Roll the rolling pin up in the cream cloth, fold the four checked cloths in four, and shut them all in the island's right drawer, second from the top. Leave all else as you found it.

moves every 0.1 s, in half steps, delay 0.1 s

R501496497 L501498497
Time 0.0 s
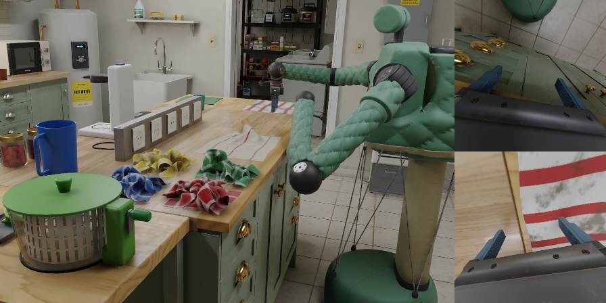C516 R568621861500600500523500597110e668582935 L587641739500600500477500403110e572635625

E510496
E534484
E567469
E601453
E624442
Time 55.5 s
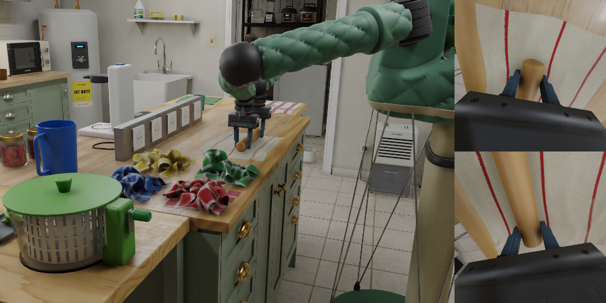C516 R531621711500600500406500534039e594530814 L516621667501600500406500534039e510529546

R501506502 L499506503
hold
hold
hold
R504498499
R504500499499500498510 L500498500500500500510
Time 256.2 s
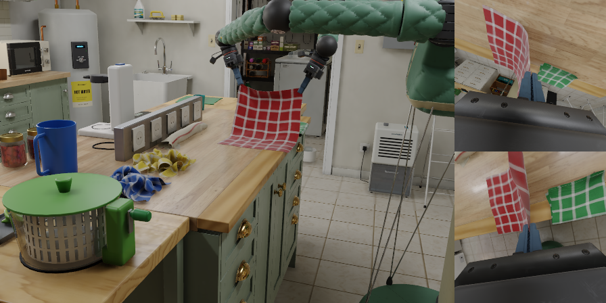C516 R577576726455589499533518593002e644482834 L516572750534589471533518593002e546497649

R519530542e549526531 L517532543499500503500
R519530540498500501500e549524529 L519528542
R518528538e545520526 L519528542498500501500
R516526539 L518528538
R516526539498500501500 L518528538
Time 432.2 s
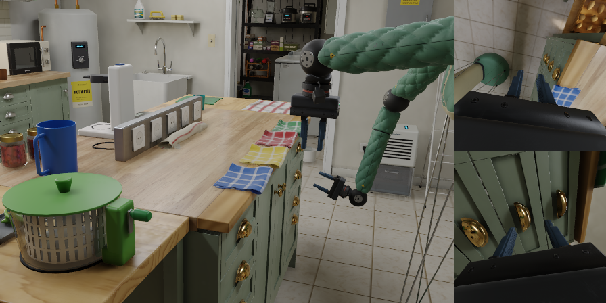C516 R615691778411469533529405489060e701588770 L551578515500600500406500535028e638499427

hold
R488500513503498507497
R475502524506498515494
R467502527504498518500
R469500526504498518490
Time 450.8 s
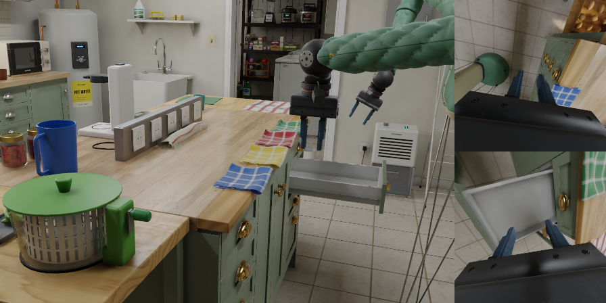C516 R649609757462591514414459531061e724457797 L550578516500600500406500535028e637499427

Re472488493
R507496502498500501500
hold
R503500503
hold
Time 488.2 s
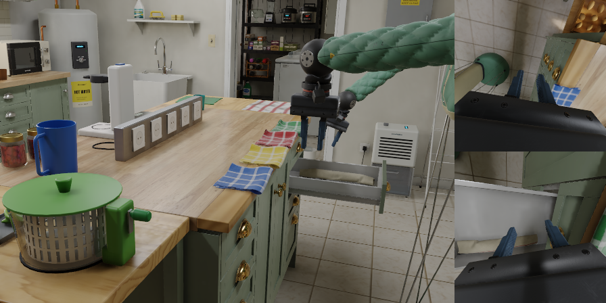C516 R617639757464593503407464499059e736525802 L551577516500600500406500535028e638499427

R473474480500516530500
R475476486500518530500
R479476489500518530500
R482478496500516530500
R482480503503512531500
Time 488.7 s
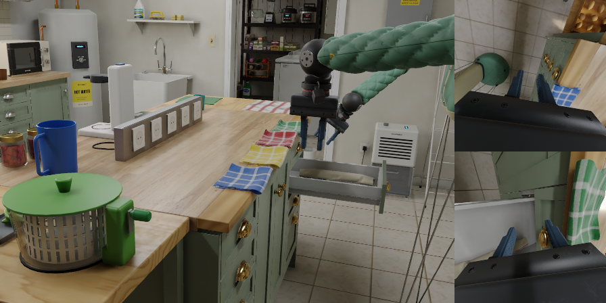C516 R609632752441580512421440514059e739529800 L550578516500600500406500535028e638499427

R484480504508508533500
R486478503511506534500
R487478505510506537500
R488480507510506537500
R489480506510506537500e497528493
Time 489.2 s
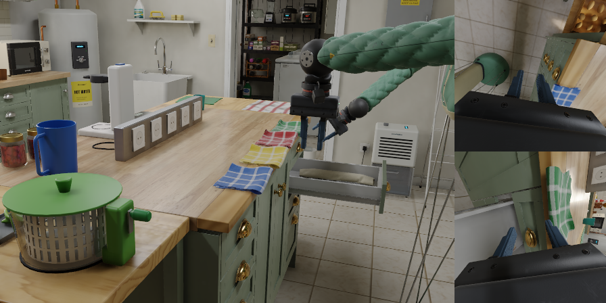C516 R605628753423560520441420514059e742533799 L550578516500600500406500535028e638499427

R489478504511506534500
R489480504511506534500
R489482506510506537500
R493484505508506533500
R499488503506504521500
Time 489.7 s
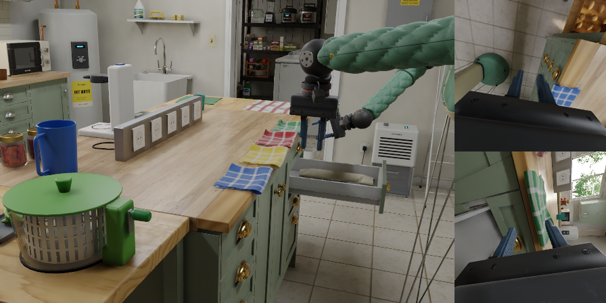C516 R602623754409531529471405509059e742541797 L550578516500600500406500535028e638499427

hold
hold
hold
R487496505
R472494510500500500496
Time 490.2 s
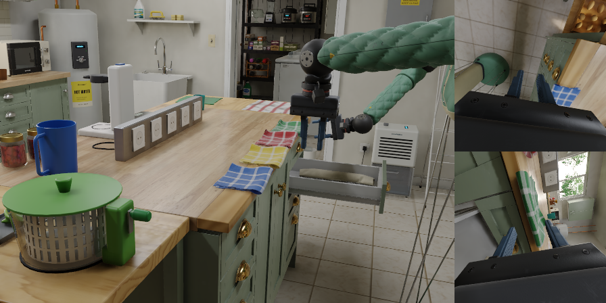C516 R601622754407521531480402507059e741544796 L550578516500600500406500535028e638499427

R466494513
R468494512500500500494
R468494512
R467494510
R468494512
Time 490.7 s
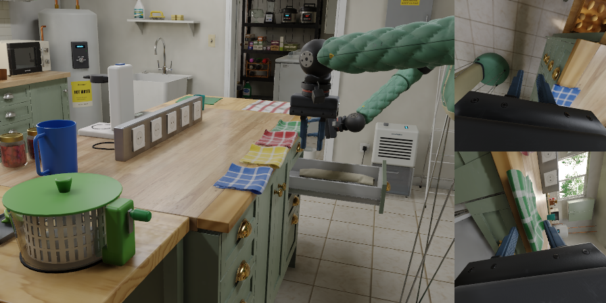C516 R593621757407521531480402507053e738546796 L550578516500600500406500535028e638499427

R473494512500500500487e474506499
R484496508
R496500501500500500489
hold
R506500500500500500492
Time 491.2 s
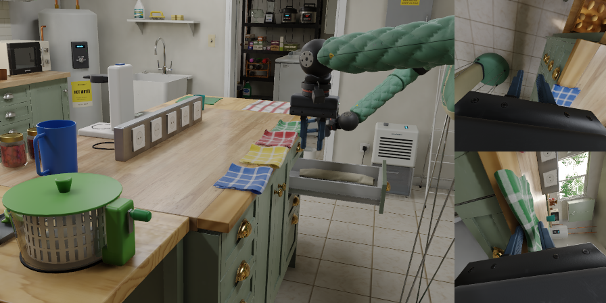C516 R587621759407521531480402507029e734547796 L550578516500600500406500535028e638499427

R506502500
R504506500500500500490
R504508499
R504508500500500500494
R504506500
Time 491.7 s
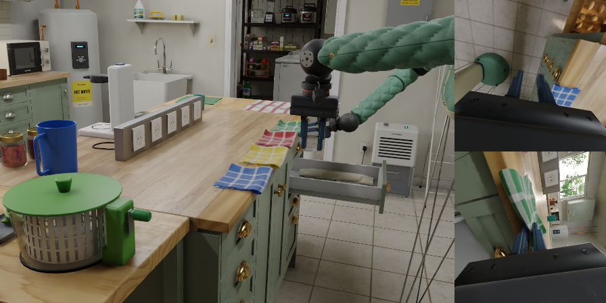C516 R587622759407522531479402507012e734548795 L550578516500600500406500535028e638499427

R504506500
hold
hold
R503498501500500500509
R503500501500500500490
hold
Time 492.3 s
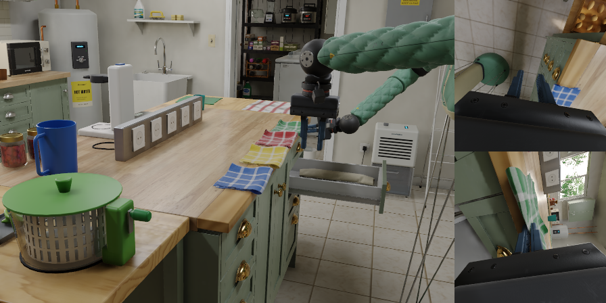C516 R588624759407521531480402506005e734549795 L550578516500600500406500535028e638499427

R503498501
hold
hold
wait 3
R506490500496500489500
R510478498492500479500
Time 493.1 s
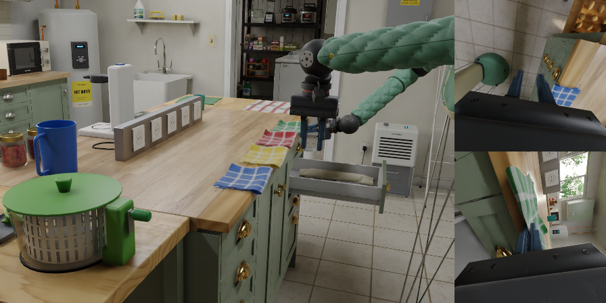C516 R588624759407521531480402506004e734549795 L550578516500600500406500535028e638499427

R512472498491500476500
R512470498491500476500
R510468498491500476500
R507468497491500476500
R508468499492500478500
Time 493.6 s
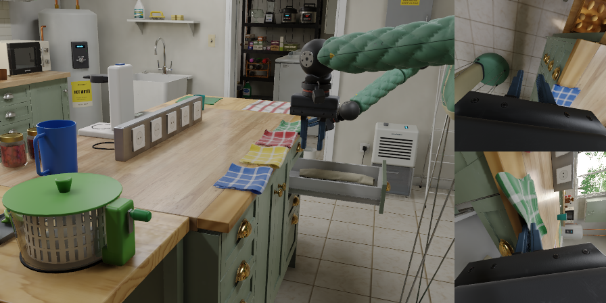C516 R590617758414541529461409513004e736539798 L550578516500600500406500535028e638499427

R508468499492500478500
R508468499493500477500
R506468500493500477500
R506468500492500478500
R509466501492500478500
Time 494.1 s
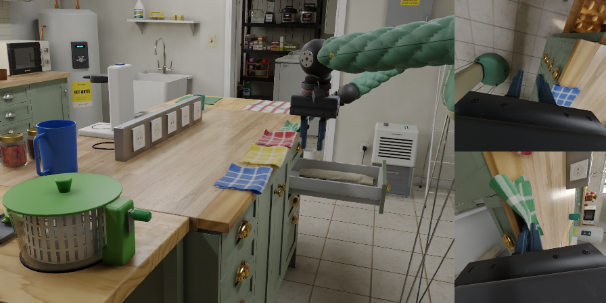C516 R591609758426562526442421520004e735529801 L550578516500600500406500535028e638499427

R509466501492500478500
R511464500492500478500
R511462500492500479500
R513458501494500483500
R517456504494500485500
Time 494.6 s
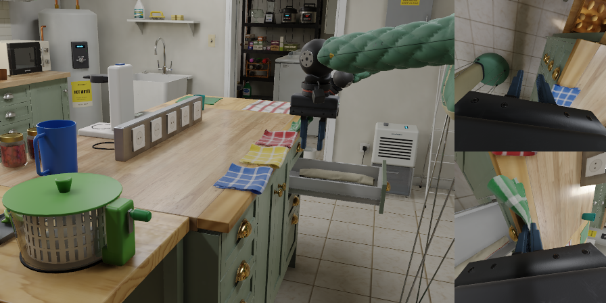C516 R593601757438575521429434524004e735523802 L550578516500600500406500535028e638499427

R522454507494500485500e501474504
R524464508496500484500e501478504
R527476509496500484500e506480504
R533490513e515484501
R541502519499500496500e529488498
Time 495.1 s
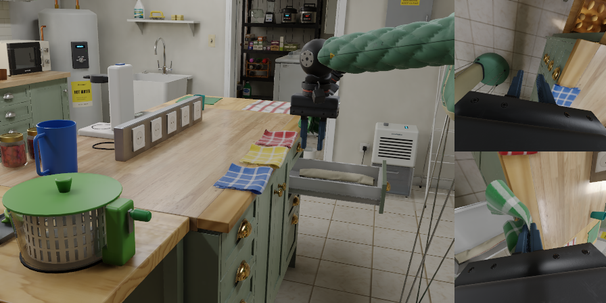C516 R598591759449584518420446527004e738517803 L550577516500600500406500535028e638499427

R550512524
R552518525
R548522525
R536526523
R523532521501500502500
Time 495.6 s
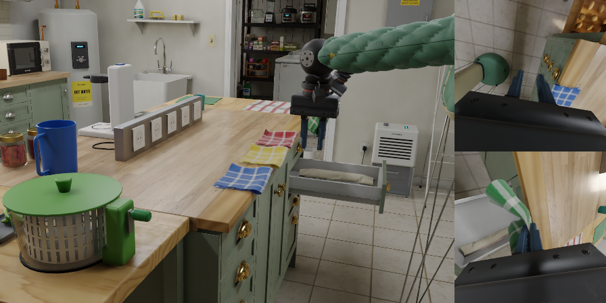C516 R610595765450585517420447527004e749512801 L551577516500600500406500535028e638499427

R513540519501500504500
R508550516502500506500
R509556514503500507500
R509562512503500507500
R508564510502500506500
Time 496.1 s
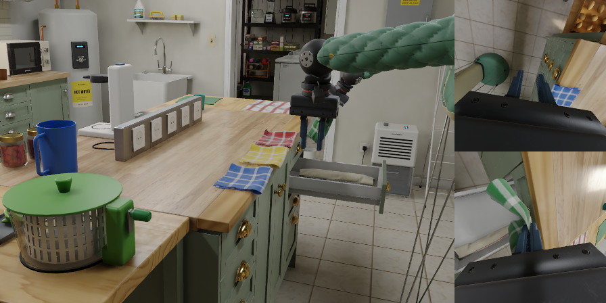C516 R613608770446582518422443526004e752514801 L550578516500600500406500535028e638499427

R505564509502500506500
R504560505501500508500
R501558504503500507500
R501554502503500507500
R498552501503500507500
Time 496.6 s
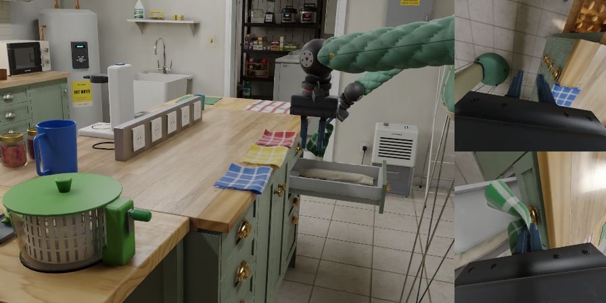C516 R614624771442579520425438525004e749519801 L550577516500600500406500535028e638499427

R497552499503500507500
R498550501503500507500e474528499
R496550501503500509500
R495548504503500509500
R496546501503500507500
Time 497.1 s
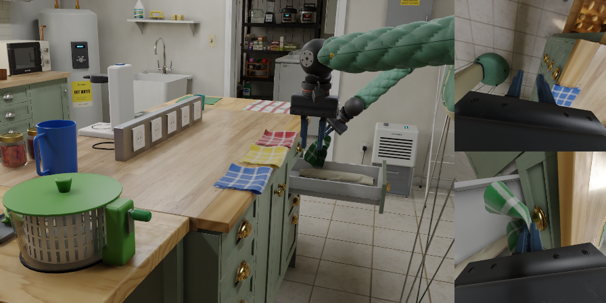C516 R612638772436574522430432523004e744527800 L550577516500600500406500535028e638499427

R498526501
R501508502
hold
hold
R504498499
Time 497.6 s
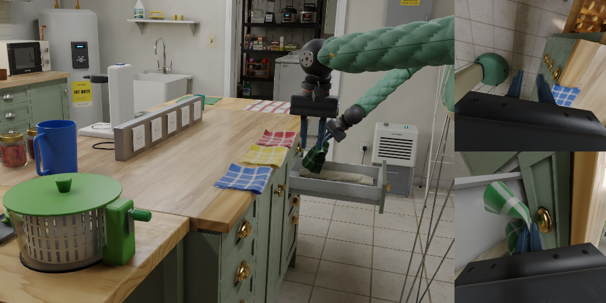C516 R611644772434571523432430522004e742531800 L550577516500600500406500535028e638499427

hold
hold
hold
hold
hold
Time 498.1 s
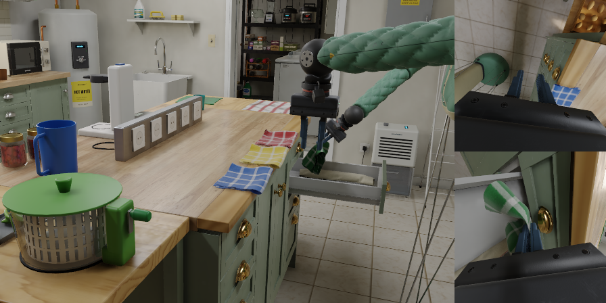C516 R612644772434571523432430522004e742531800 L550578516500600500406500535028e638499427

hold
hold
hold
hold
hold
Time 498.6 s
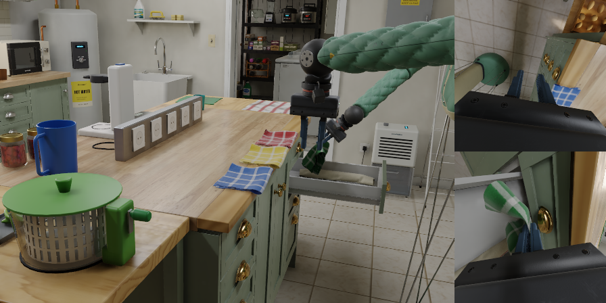C516 R612644772434571523432430522004e742531800 L550578516500600500406500535028e638499427

hold
R518494496497500493500
R536490489493500481500
R546490485491500476500
R545490483491500476500
R545494483491500476500
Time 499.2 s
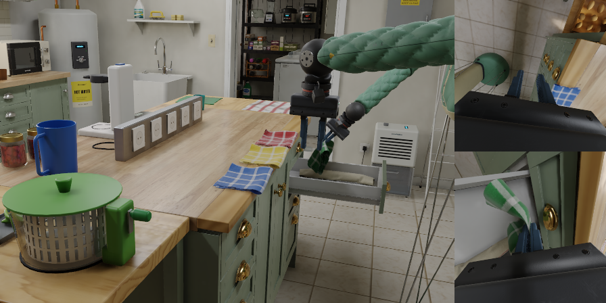C516 R617643770442579520425438525004e744527800 L550577516500600500406500535028e638499427

R543496484491500476500
R541498485491500476500
R543500484492500473500
R543500484493500475500
R546500485491500476500
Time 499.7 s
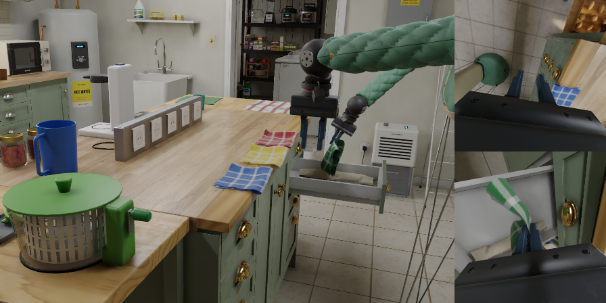C516 R629643765463592513413461529004e746522801 L550578516500600500406500535028e638499427

R546502485491500476500
R546502485491500476500
R544506486492500478500
R544510486493500477500
R541514485493500477500
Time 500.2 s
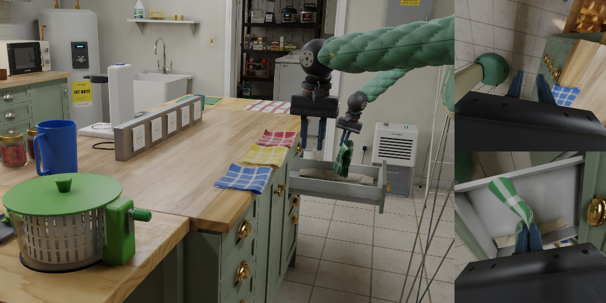C516 R640644762481598506407480531004e747521801 L550577516500600500406500535028e638499427

R543516484492500478500
R544518486491500476500e482506503
R540516487492500479500e479508501
R524510491495500487500
hold
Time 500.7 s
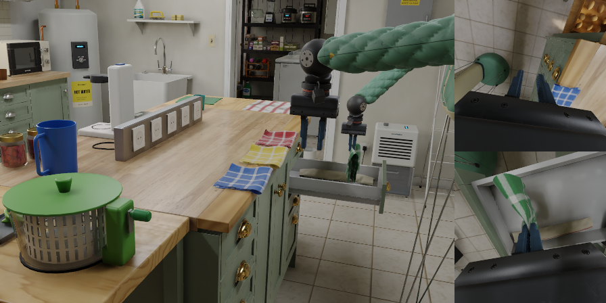C516 R650649758501600499405501532004e745522801 L550578516500600500406500535028e638499427

R504498499
hold
hold
hold
hold
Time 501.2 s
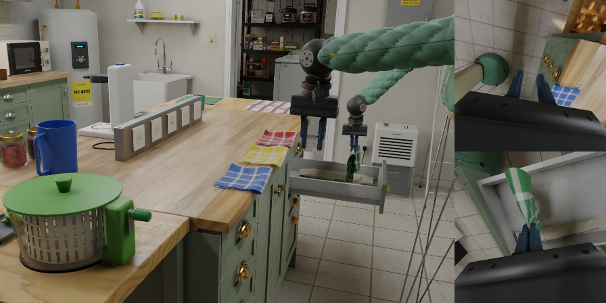C516 R652649758503600498405504532004e744522801 L550577516500600500406500535028e638499427

hold
hold
hold
hold
hold
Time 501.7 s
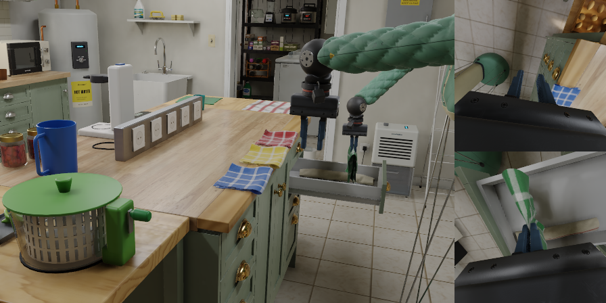C516 R651649758503600498405504532004e744522801 L550578516500600500406500535028e638499427

hold
hold
hold
hold
hold
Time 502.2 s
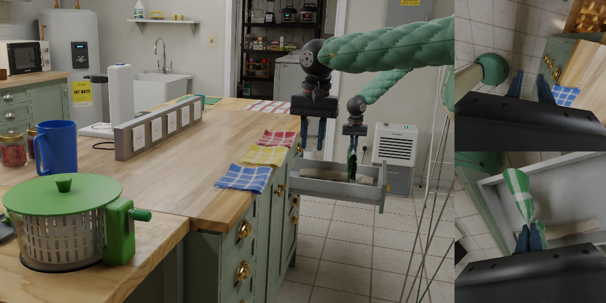C516 R651649758503600498405504532004e744522801 L550577516500600500406500535028e638499427

hold
hold
hold
hold
hold
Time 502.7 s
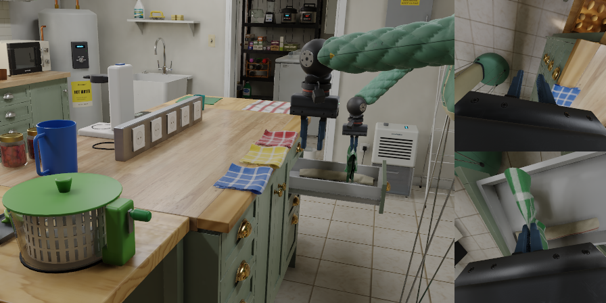C516 R651649758503600498405504532004e744522801 L550577516500600500406500535028e638499427

hold
hold
hold
hold
hold
